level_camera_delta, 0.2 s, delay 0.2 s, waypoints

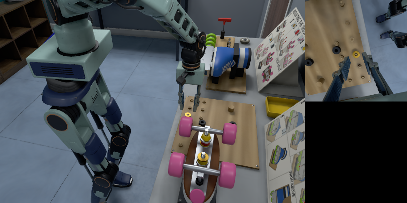R 118 621 737, 0 100 0, -96 0 27, 40. Base. Camera 684, -3 63 78, 100 4 0

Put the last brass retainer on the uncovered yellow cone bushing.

R500527500500500500500 B500500500
